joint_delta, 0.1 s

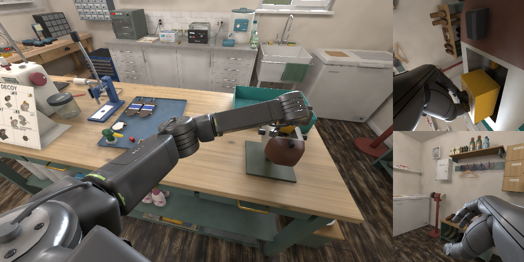R joints -16 37 19 132 -2 -53 82, 487 -414 1078, 79 8 -61, 45 -76 48, 34, tips 12 16 104, 20 62 105, 5 62 105, -8 33 55, -18 32 50. L joints 74 6 -67 73 -150 61 144, 688 -61 1124, 80 32 -51, -24 95 21, 1, tips 14 -29 105, 13 -48 105, 6 -38 53, -9 -36 47, -18 -35 43. Torso joints 797. Base. Head 27 42. Camera 129 36 1473, 66 34 -68, 45 -89 0

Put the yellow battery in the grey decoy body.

R500500500500500500500499t500499500i500500500m501500500r500500500l501500499 L493499495500490496502499t501478491i504521490m500500500r500500500l500500500 B500500500
